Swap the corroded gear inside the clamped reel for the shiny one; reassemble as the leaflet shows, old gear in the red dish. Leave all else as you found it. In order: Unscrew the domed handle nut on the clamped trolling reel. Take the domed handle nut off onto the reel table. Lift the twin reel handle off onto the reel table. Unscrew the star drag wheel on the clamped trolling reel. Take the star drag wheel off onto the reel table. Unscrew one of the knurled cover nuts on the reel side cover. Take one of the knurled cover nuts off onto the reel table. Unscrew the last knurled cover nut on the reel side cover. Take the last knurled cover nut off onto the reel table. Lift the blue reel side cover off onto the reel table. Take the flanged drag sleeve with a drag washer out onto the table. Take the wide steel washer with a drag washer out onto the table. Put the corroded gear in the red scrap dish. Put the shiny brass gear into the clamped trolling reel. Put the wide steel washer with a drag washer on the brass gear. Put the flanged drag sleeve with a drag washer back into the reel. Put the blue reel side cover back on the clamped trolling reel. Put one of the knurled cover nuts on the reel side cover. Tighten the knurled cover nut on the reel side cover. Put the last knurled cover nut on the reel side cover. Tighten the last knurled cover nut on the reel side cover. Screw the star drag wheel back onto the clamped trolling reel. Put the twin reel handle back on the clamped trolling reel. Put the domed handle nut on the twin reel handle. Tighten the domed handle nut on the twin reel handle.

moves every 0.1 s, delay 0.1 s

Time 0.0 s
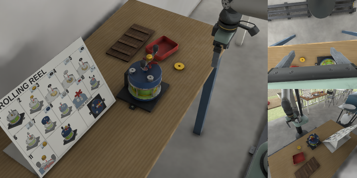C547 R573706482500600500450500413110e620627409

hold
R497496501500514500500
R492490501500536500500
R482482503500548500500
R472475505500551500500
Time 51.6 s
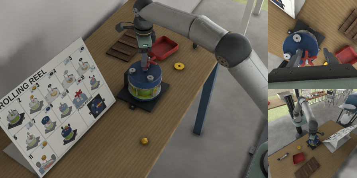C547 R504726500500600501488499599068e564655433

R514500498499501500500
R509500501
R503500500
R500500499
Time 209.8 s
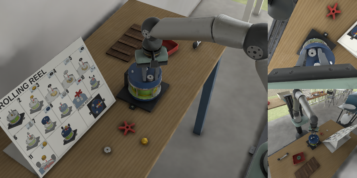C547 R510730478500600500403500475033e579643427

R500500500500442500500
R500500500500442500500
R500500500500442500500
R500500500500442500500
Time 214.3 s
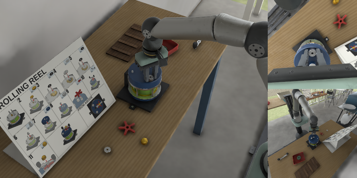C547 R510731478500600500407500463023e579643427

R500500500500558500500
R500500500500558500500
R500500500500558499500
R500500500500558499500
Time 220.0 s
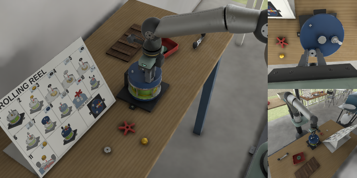C547 R510731478500600500548500588023e591646448

hold
R500500500500513500500
R500500500500537500500
R500500500500553500500
R500500500500557500500
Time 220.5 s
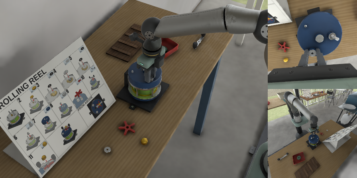C547 R510731478500600500570500572023e590645446

R500500499500557500500
R500500499500558500500
R500500499500558500500
R500500500500558500500
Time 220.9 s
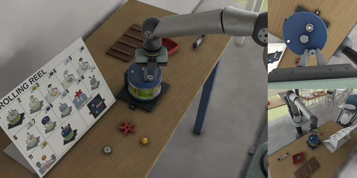C547 R510731478500600500600500491023e588644441

R500500500500558500500
R499500500500557500500
R499500500500557500500
R499500500500558500500
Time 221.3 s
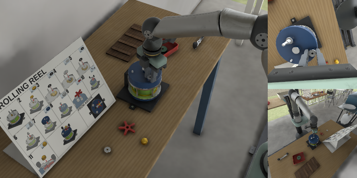C547 R510731478500600500556500417023e585643436

R499500500500558500500
R499500500500558499500
R499500500500558499500
R499500500500558500500
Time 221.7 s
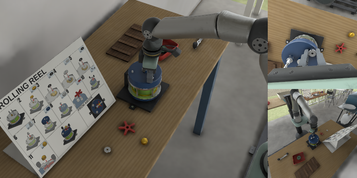C547 R510731478500600500470500405023e582643432

R499500500501558500500
R499500500501558500500
R499500500501557500500
R500500500500557500500
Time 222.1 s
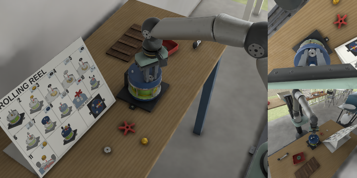C547 R510731478500600500407500464023e579643427

R500500500500558500500
R500500500500558500500
R500500500500558500500
R500500500500558500500
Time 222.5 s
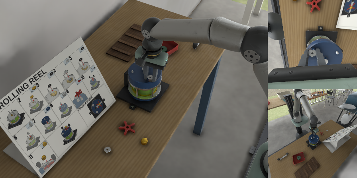C547 R510731478500600500413500550023e576643423

R500500500500558500500
R500500500500558500500
R500500500500557499500
R500500500500557499500
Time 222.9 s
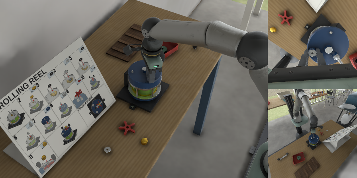C547 R510731478500600500485500599023e573644419

R500500500500551500500
R500500500500538500500
R500500500500524500500
R500500500500511500500
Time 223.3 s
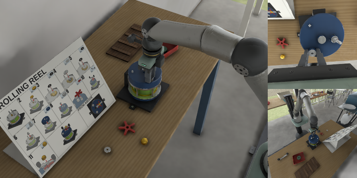C547 R510731478500600500555500584023e569646415

hold
hold
R500500499500500500510
R500500499500500500509
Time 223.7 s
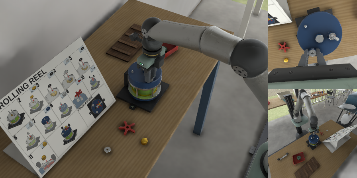C547 R510731478500600500562500578023e569646414

hold
hold
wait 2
R500493501
R500486500500497500500
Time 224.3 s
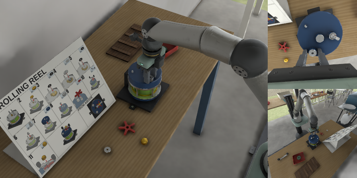C547 R510731478500600500562500578032e569646414

R498478496500481500500
R493475490500463500500
R486481479500452500500
R480490469500448500500
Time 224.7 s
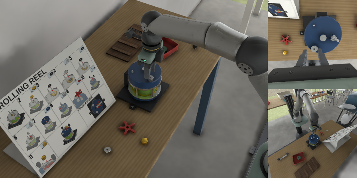C547 R509722476500600500537500593032e572644414

R475499461500447500500
R472506456500447500500
R470517454500447500500
R470528454500447500500
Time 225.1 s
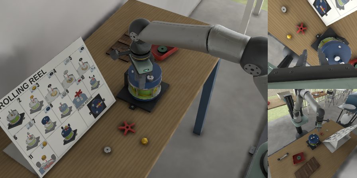C547 R498721459500600500458500591032e573643412

R470536455500448500500
R471539455500448500500
R471540455500447500500
R472539456499447500500
